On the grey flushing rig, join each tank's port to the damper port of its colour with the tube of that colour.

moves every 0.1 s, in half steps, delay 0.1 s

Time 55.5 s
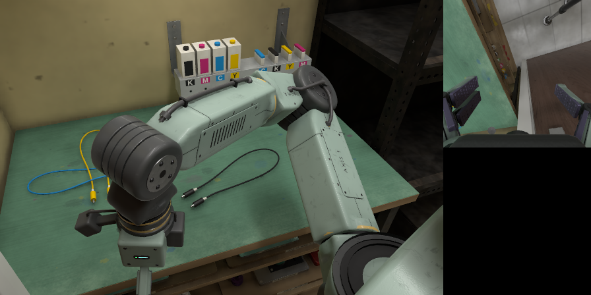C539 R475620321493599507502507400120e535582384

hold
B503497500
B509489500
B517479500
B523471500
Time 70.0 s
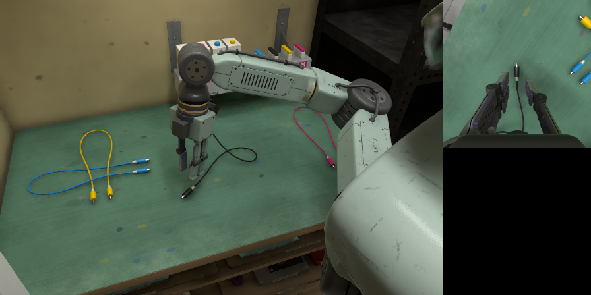C539 R481639398491599487418500557029e573603409

hold
R500500500
hold
R500504500
R500526500
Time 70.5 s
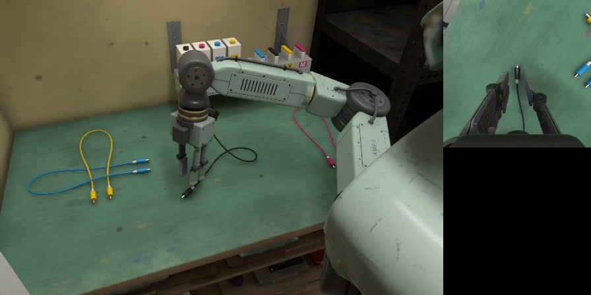C539 R481641398491599487418500557029e574604409

R500548500500500500496
R500552500
R500542500500500500493e506518500
R500526500
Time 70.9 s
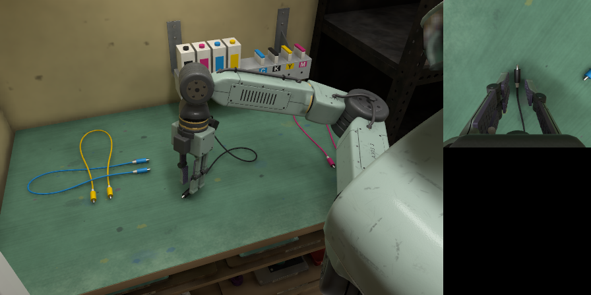C539 R481649398491599487418500557023e575609409

R500514500500500500478
hold
hold
hold
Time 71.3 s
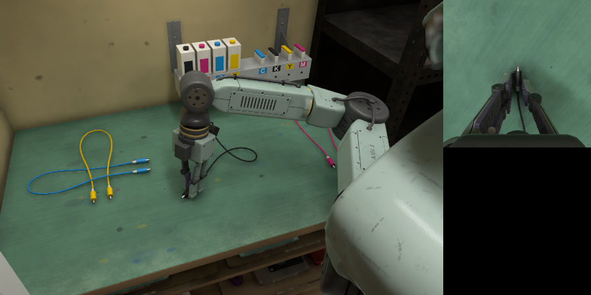C539 R481652398492599487418501557013e575610409

hold
hold
hold
hold
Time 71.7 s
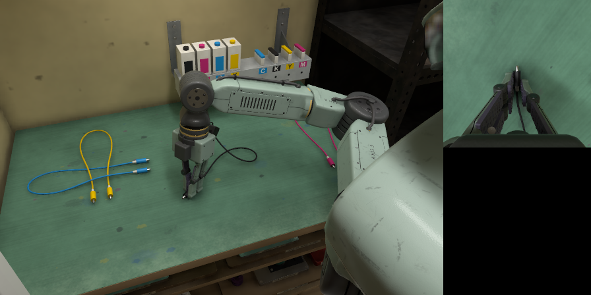C539 R481652398492599487418501557012e575610409

R498486502
R500464504502504502500
R510434510508516502500e516454492
R524414522514532504500
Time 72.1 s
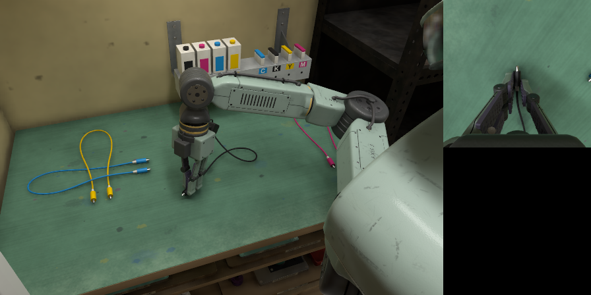C539 R481647399491599488419499559012e576605409

R540418536524544508500
R551434547532550512500
R557450553534552516500
R559460557534554520500e587470455
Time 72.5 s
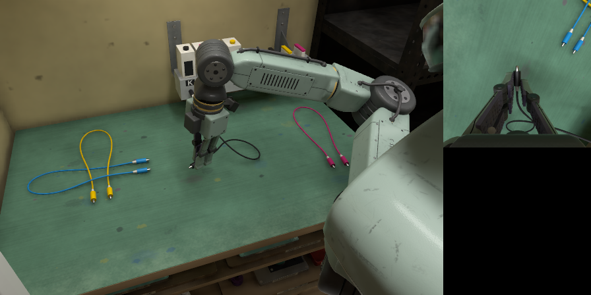C539 R490631407483598511442481579012e589596402

R561468559530556520500
R565474559526558520500
R567478559514560520500
R569482561504562520500e552504465
